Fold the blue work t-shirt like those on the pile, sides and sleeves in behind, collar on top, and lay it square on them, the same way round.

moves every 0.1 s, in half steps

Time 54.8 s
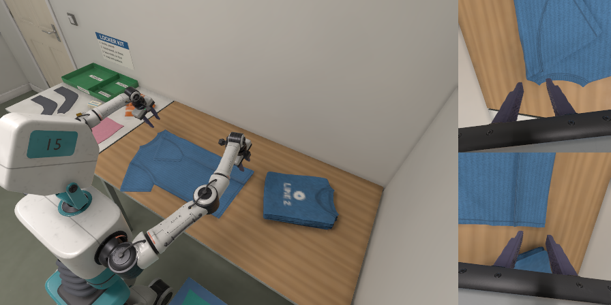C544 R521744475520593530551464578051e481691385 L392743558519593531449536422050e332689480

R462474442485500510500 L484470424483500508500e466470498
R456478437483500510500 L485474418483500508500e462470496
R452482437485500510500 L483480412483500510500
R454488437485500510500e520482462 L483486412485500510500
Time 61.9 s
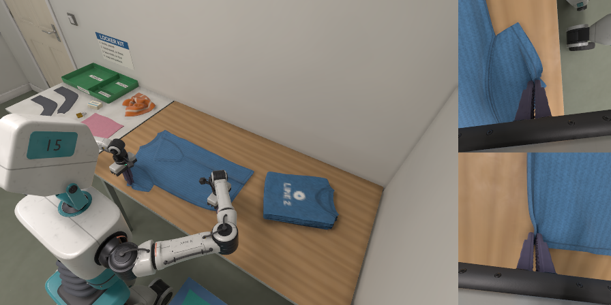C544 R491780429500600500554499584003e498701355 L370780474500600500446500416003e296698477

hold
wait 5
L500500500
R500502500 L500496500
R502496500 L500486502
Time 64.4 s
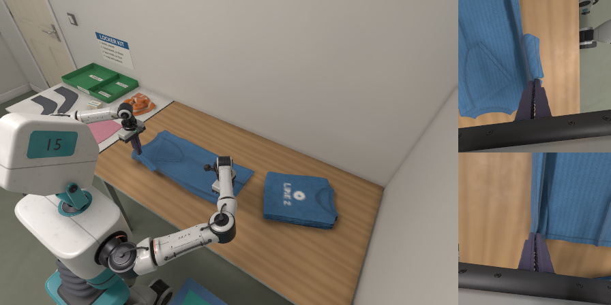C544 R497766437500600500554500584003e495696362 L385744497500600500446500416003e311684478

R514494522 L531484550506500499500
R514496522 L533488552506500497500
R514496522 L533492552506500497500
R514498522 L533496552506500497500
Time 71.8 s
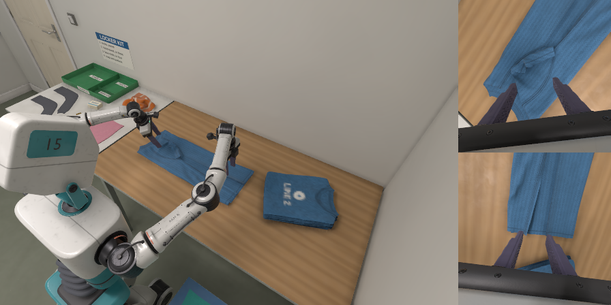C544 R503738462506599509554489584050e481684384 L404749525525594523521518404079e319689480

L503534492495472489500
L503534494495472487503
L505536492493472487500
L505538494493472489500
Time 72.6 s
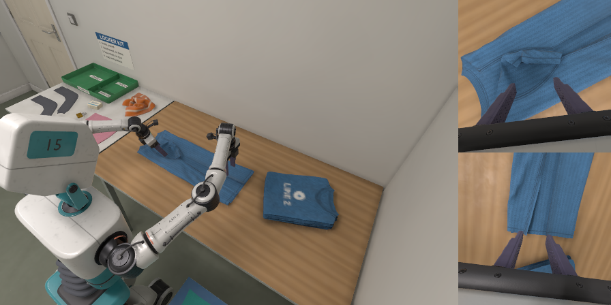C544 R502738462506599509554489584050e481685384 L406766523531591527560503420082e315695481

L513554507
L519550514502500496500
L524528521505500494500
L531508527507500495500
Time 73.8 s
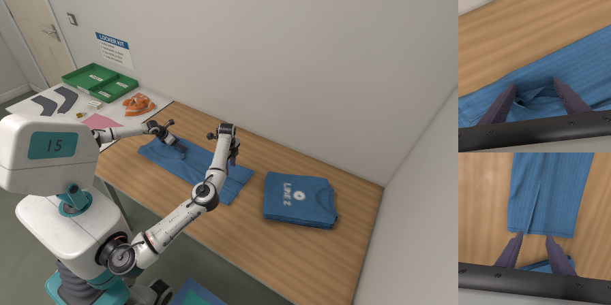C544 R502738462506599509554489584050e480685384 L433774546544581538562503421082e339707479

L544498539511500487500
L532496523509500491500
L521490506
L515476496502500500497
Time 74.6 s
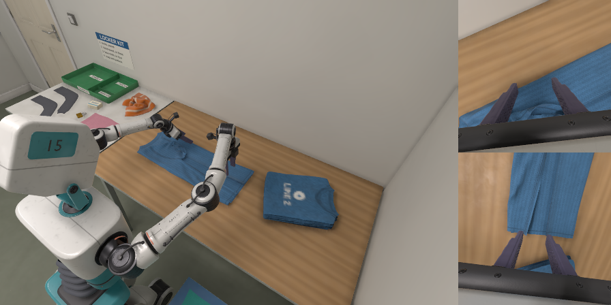C544 R503738462506599509554489584050e480685384 L441761547546579540562503421071e348704477

L498446484498500504500
L497458486498500504500
L497472490498500502500
L499484492
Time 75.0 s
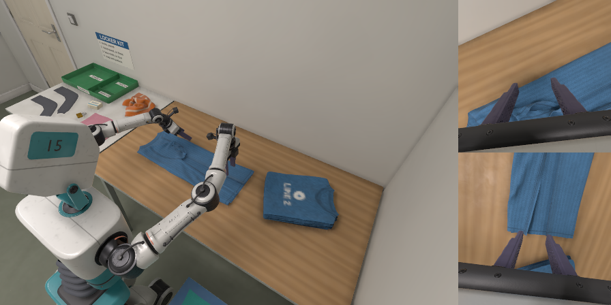C544 R502738462506599509554489584050e480685384 L440754544545581539562504421071e346698478

hold
hold
hold
hold
hold
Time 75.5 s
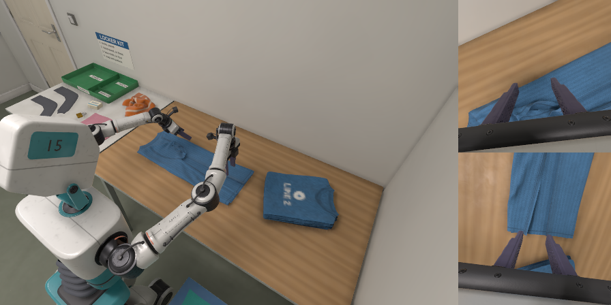C544 R502738462506599509554489584050e480685384 L440753544545581539562503421071e346698478

R500500498500504500500
R500502498502506502500
R500502496504512502500
R499504494506518503500
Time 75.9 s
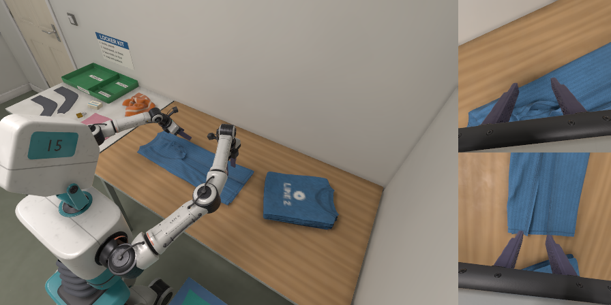C544 R502738461506599511560488579050e482685383 L440753544545581538562503421071e346698478

R499504492510522503500
R499506490510526505500
R499508490510530505500
R497508490512530505497
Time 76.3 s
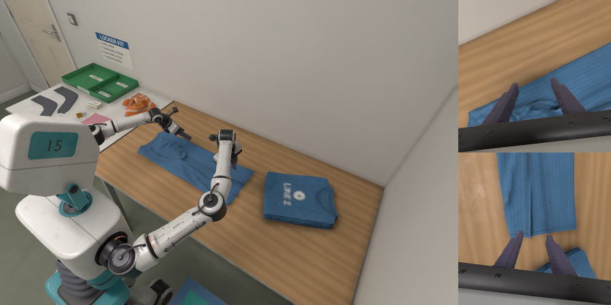C544 R502740459506598517575484564050e487686376 L440753544545581538562503421071e346698478

R497508488512532505500
R499508488511532507500
R499508490511532507500
R499508488512532505500
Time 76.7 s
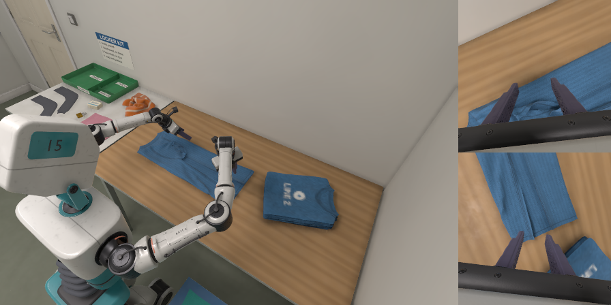C544 R502741457507597525589483542047e492688367 L440753544545581538562503421071e346698478

R499508488512532505500
R499508488512532505500
R499506488512532505500
R499506488512532505500
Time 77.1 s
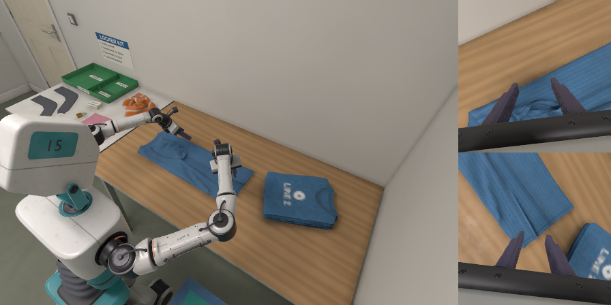C544 R502743454511594531597483517047e495689360 L440753544545581538562503421071e346698478

R499508488512532505500
R499508490512532505497
R499508490512532505500
R499508488510532505500
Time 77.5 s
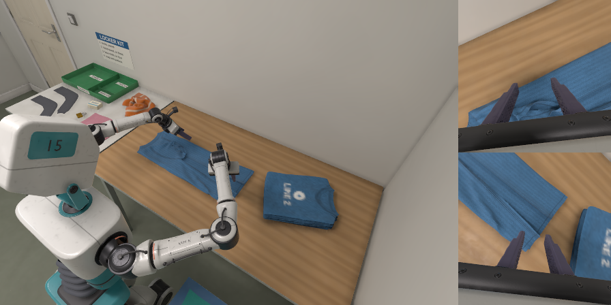C544 R501745452516592536599487491044e497691353 L440753544545581538562503421071e346698478

R497508488512532505500
R499506490512532505500
R499506488512532505500
R499508488512532505500e504500480
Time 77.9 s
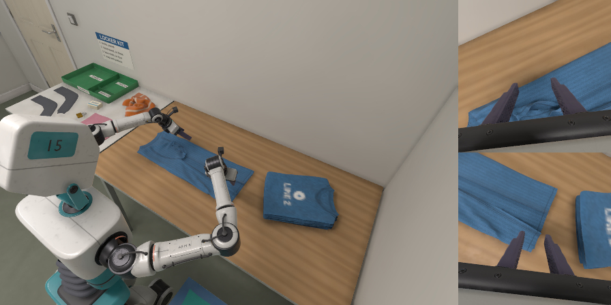C544 R501746449522589540594492466044e498692349 L440753544545581538562503421071e346698478

R499508490510530505500e501496488
R499506490510528505500
R499506492508524505500
R499504494508518503500
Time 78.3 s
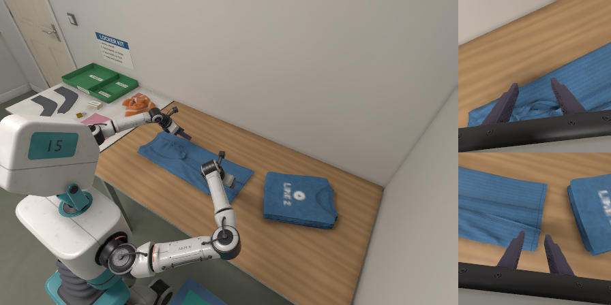C544 R501747447526587541586498450044e499692346 L440753544545581538562503421071e346698478

R500504496504512502500
R500502496502508502500
hold
R500500500500502500500
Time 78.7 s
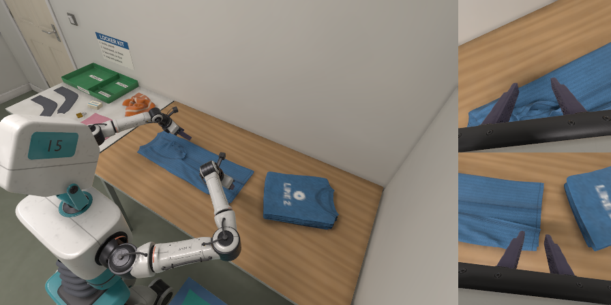C544 R501748447528587542583500444044e499693345 L440753544545581539562503421071e346698478

hold
hold
hold
L498500502
R498500502 L496500502 B500500498
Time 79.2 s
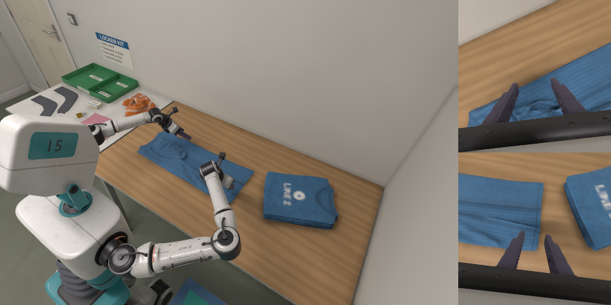C544 R501748447528587541582500443044e499693346 L440753544545581539562503421071e346698478

L496500502 B500500497
R498500502500498500500 L496500502500498500500 B500500495
R495500506 L492500503 B500500494
R493500507500498500500 L488500503 B500500493
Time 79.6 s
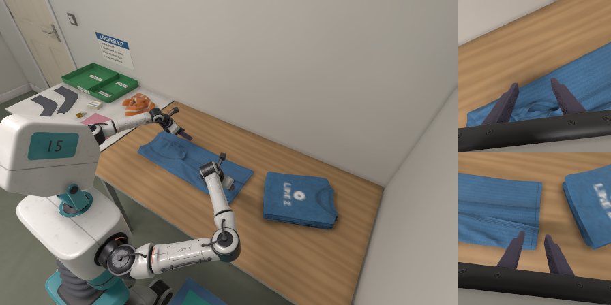C544 R501748446528587541582500443044e499693345 L441753543545581538561503421071e346698478

R491500509500498500500 L485500504500498500500 B501500492
R491500513500498500500 L481500506 B501500491
R490500515500496500500 L479500508500496502500 B501500490
R488500515 L475500507 B501500488
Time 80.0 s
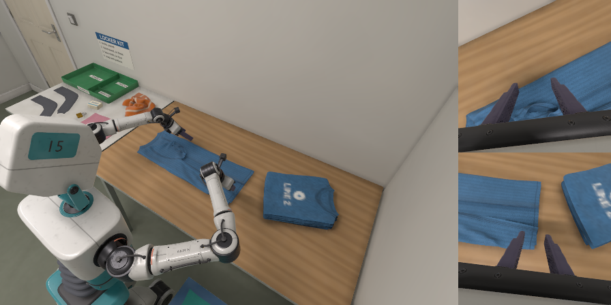C544 R502748445529587541582500443044e498693344 L442753543545581538561504421071e347698480

R486500517502496500500 L473500507500496500500 B501500487
R486500519500496500500 L471500509500496500500 B501500486
R484500520500494500500 L467500511500494500500 B501500485
R481500524500494500500 L465500512500494500500 B501500484
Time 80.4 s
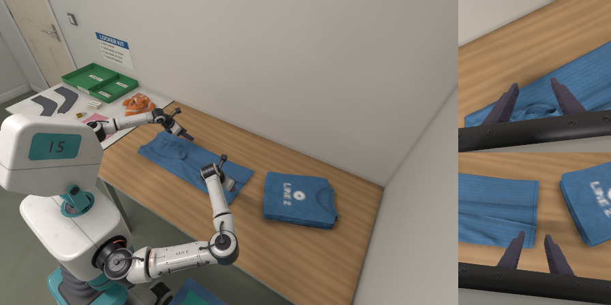C544 R503748443529587541581500442044e497692342 L444753542545581538560504420071e346697483

R481500526500494500500 L462500514500494500500 B501500483
R479500528500494500500 L458500514500494500500 B502500482
R477500528500494500500 L454500513498494500500 B502500482
R477500530500492500500 L452500517498494500500 B501500481
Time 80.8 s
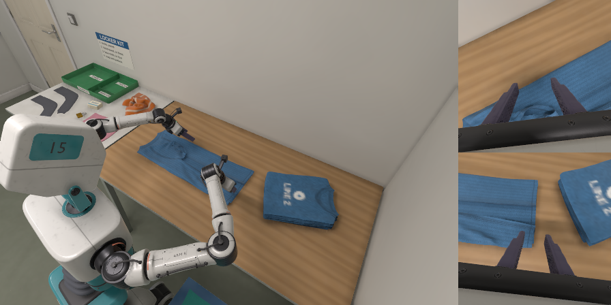C544 R503748443529587540581500441044e496692341 L445753541546581537559503420071e345697486

R477500532502492500500 L452500517500492500500 B501500480
R476498534502492500500 L450500515500492500500 B502500479
R476500534500492500500 L450500517500492500500 B502500478
R472502535500492500500e492492533 L446502520500492500500 B502500478
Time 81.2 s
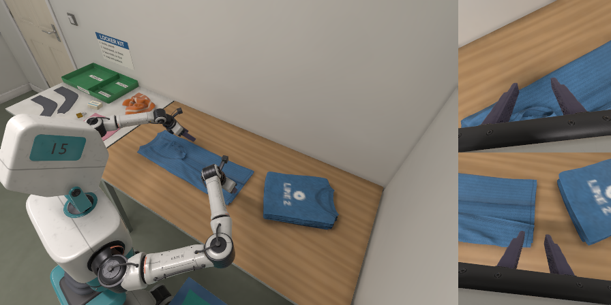C544 R504748442529587540581500441044e494692340 L447753541546581537559503419071e345697490

R472500537500492500500 L444500520500492500500 B502500477
R472498539500492500500 L442500520500492500500 B502500477
R472500539500492500500 L442502520500492502500 B502500476
R470500539500490500500 L439500522500490502500 B502500476
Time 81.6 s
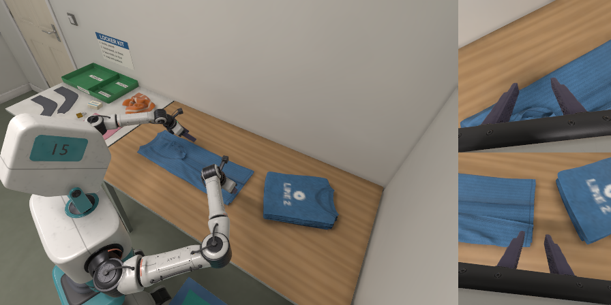C544 R504748441530587540580500440044e491691340 L447753541546581537558504419071e344696493

R470500541502490500500 L439498522500490500500 B502500476
R469500543502490500500 L437500522500490500500 B502500476
R469500543500490498500 L437500522498490500500 B502500476
R470500541500490500500 L437500522498492500500 B502500475
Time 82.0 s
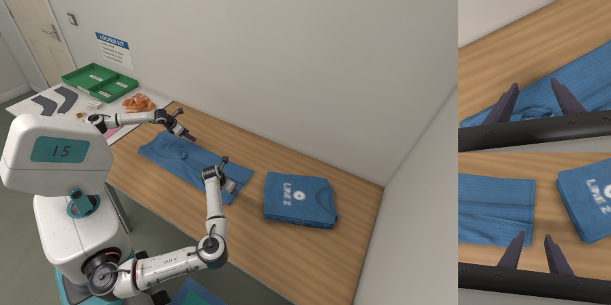C544 R504748441530587540580500440044e488692339 L448753540546581536559503419071e344697496

R470500541500490500500 L435500523500492500500e448494497 B501500475
R470498541500492500500e488496535 L435500523500490502500e452496497 B501500476
R469498543500490500500 L435500521500490500500e452504497 B502500476
R469498545500490500500 L437502524500490500500 B503500476
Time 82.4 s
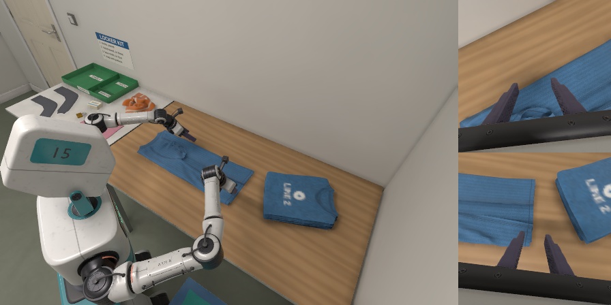C544 R504748441530587540580500440044e485691339 L448753540547581536558503419071e343697498

R469502543502490500500 L437502524500490502500 B502500476
R470500541502490500500 L437500522500490502500 B502500476
R470500539500490500500 L437498522500490500500 B502500477
R472500541500492500500 L439500522500490500500 B502499477
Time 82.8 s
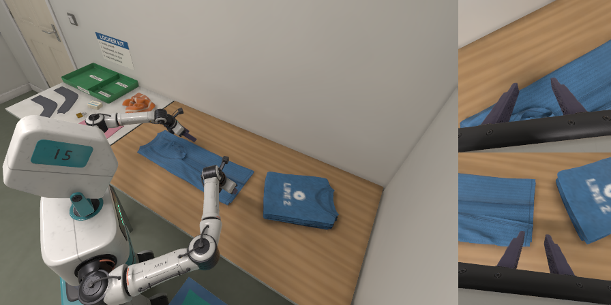C544 R504748441530587540580500440044e482692339 L448753540546581537559503419071e343698499

R472500541500492498500 L439502522500490500500 B501499478
R472500539500490498500 L442500520500492500500 B501500479
R470500541500490500500 L441500522500492500500 B502500479
R472500541500492500500 L443502522498492500500 B502500479
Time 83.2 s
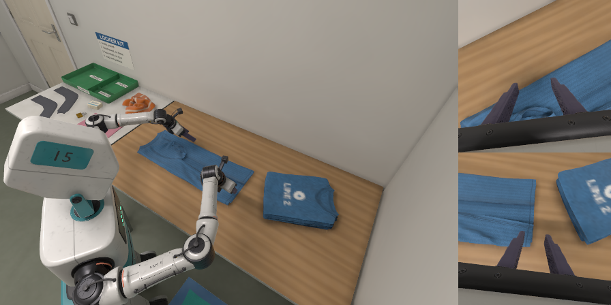C544 R504748441530587540580500441044e478692339 L447753540546581537558503419071e342700500

R474500537502492500500 L448500521500492502500 B502500480
R474500535502492500500 L448500519500492502500 B501500482
R476500534500492500500 L448500519500492500500 B501500483
R476500534500492500500 L450500519500492500500 B501500483
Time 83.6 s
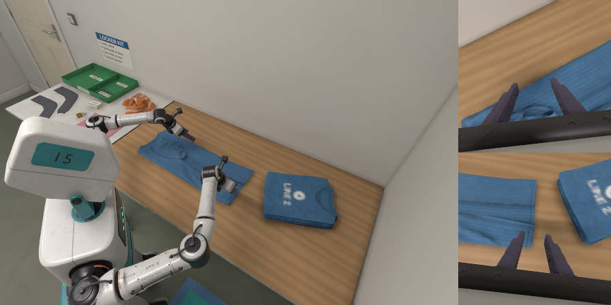C544 R504748442530587540581500441044e475693340 L446753541546581537559503419071e342702499

R477498532500494500500 L454500517500492500500 B502500484
R479500528500494500500 L458500516500494500500 B501500485
R481500528500494500500 L458502514500494500500 B501500486
R481500526500494500500 L461500512500494500500 B501500487
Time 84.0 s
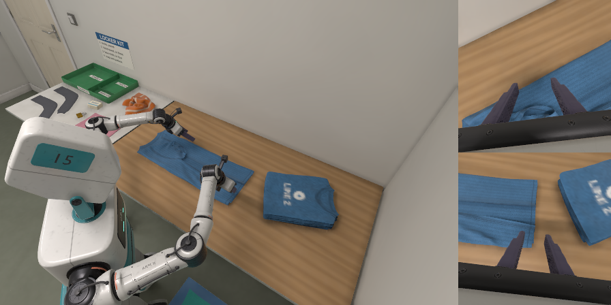C544 R503748442529587540581500441044e472693341 L446753541546581537559503419071e342703499

R483500524502494500500 L464500514500494500500 B501500489
R484500522502494500500 L466500513500494500500 B501500490
R486498521500496498500 L469500511 B501500491
R488500519500496498500 L473500509500496502500 B501500492
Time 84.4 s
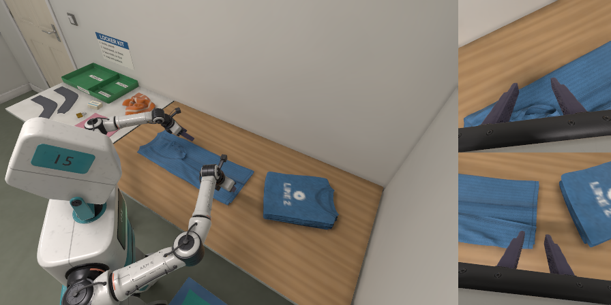C544 R503748444530586541581500442044e470694342 L444753542546581537560503420071e341704498

R488500517500496500500 L477502510500496502500 B500500493
R491500513 L481500508500496500500 B500500494
R491500511500498500500 L481500506e487510493 B500500495
R493500511500498500500 L485500504500498500500
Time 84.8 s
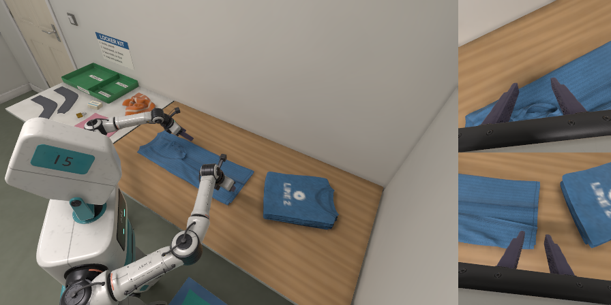C544 R502748444529586541581500442044e468694343 L443753542545581538560504420071e340705497

R495500510500498500500 L489500505 B500500498
R495500508500498500500 L489500505500498500500
R496500504500498500500 L492500503
R496500504 L494500501
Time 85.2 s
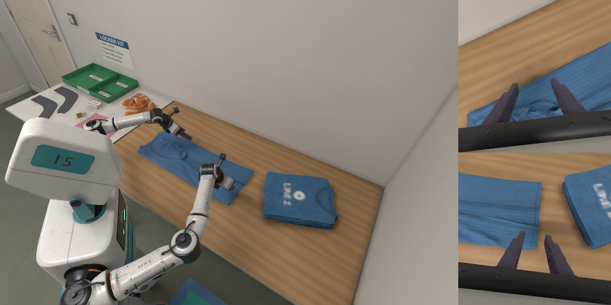C544 R501748445529586541582500443044e467694344 L441753543545581538561504421071e339706497

L498500500
hold
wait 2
R500500500
R494500503 B501500498
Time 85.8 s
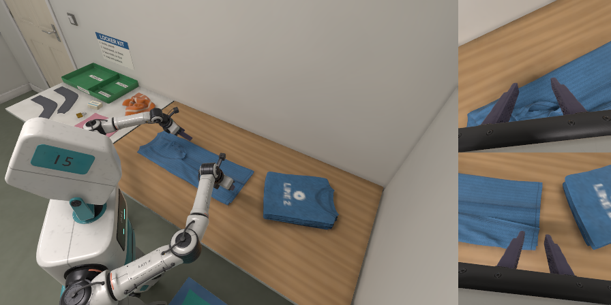C544 R501748446529586541582500443044e467694344 L441753543545581538561504421071e339706497

R487500505500498500500 L506500499 B503500495
R483500506 L515500496500502500500 B506500491
R477500506500498500500 L519500492500504500500 B509500487
R469502509500496500500 L521500490500504500500 B511500483
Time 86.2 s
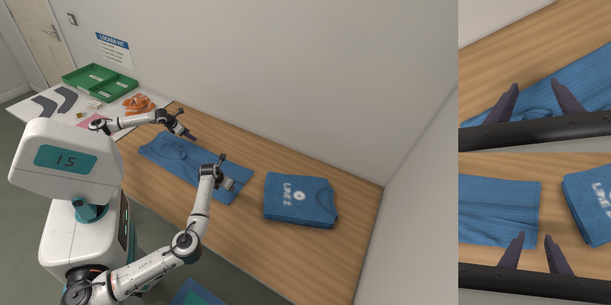C544 R502748444529586541581500442044e469693343 L450753541547581536558503418071e346706499

R465500512500496500500 L519500492 B513500481
R460500518500494500500 L515500494500502500500 B513500480
R459500524500494500500 L510502497 B513500481
R457500526500492500500 L502500498 B512499482
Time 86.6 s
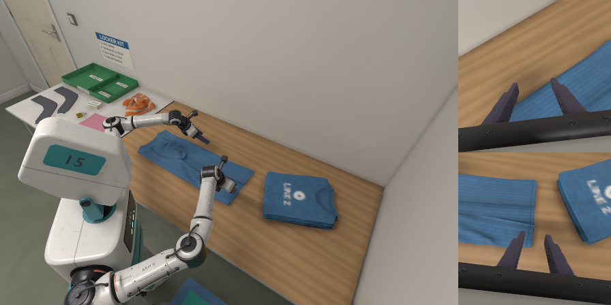C544 R504748442530586540580500440044e472693340 L470753535549581533551503414071e362705502

R461500524500492500500 L496500502 B510499484
R467500523500494502500 L492498503 B508500488
R473500523500496502500 L485500508500498500500 B505500492
R482500520500496500500 L481502512500496500500
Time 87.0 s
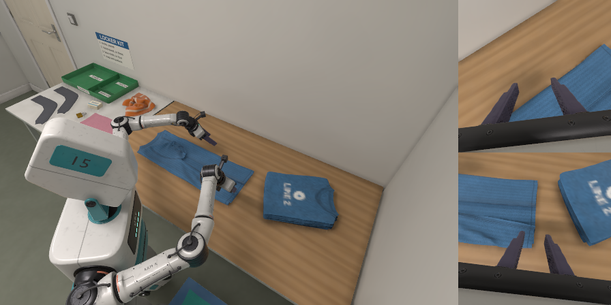C544 R503748443529587540581500441044e473693341 L478753533550581531549504413071e370705503

R488500515500496500500 L479498510500496500500
R491498511500496500500 L481498508
R495500510 L489502507500498500500
hold
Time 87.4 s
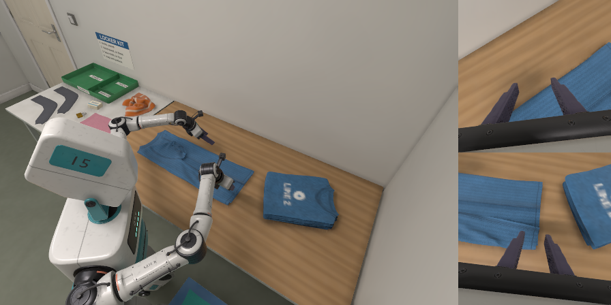C544 R501748445528587541582500443044e471693344 L475753535549581532550504414071e367706502

R500500500
L498500500
hold
hold
hold
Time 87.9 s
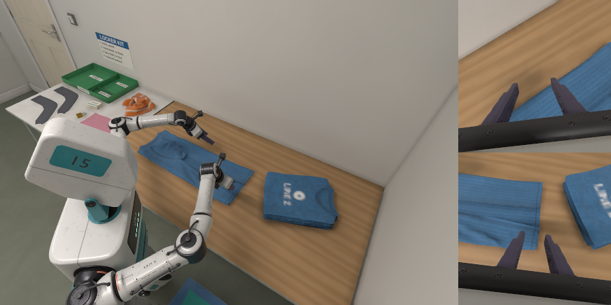C544 R501748446528587541582500443044e471693344 L474753535549581532551504414071e367706502

R500502500 L507500495500498500500
R500504500 L513500489498496502495
R500506500 L526500481496494504500
R500510500 L537500474495492506491
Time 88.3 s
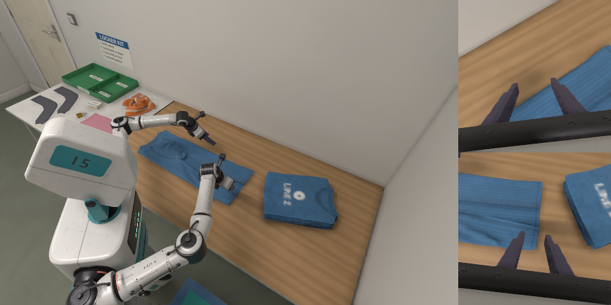C544 R501748446528587541582500443044e472693344 L476753533548582532552503415071e371705503

R502512500502500498500 L548502465493490505500
R502514500 L555504460493488507495
R502516500502498498500 L559504454493486507500
R500518500 L561506452491484507496
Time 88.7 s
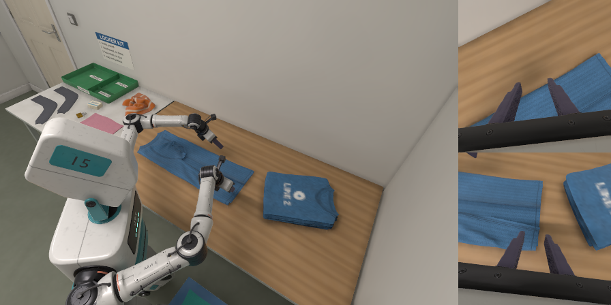C544 R501751446529586542582500443044e472695343 L487754525541585532559502419057e387701505

R500520500502500498500 L563506454491484507500
R502520500 L565506455491486507496
R502520500502500500500 L563510454491486509500
R502520500 L563512454491484509500e593484476
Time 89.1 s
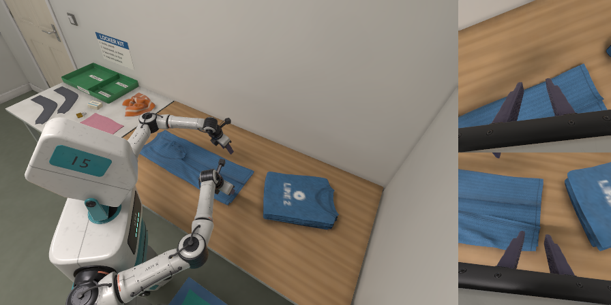C544 R502756446530585544582500443044e473697342 L503756513531590530569500428049e408699502

R502520500502498498500 L563510456491484507500e592482469
R502520500 L563510458491486507495
R502520498 L565512457493486505500
R502520500 L569516455494488503500
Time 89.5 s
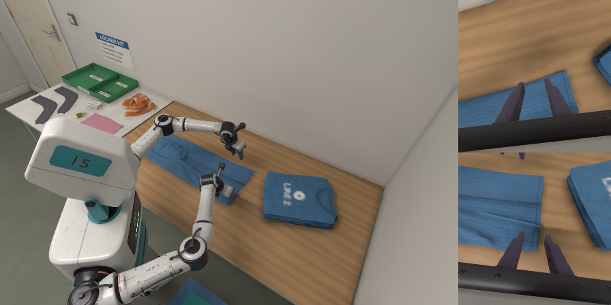C544 R502760446530584545583500444044e473700341 L515758505523594527576500435044e428696494

R502520500 L571520455494488503500
R502520500 L571528455496488502500
R502520498 L560532464498490502500
R502524500 L543536476498492502497
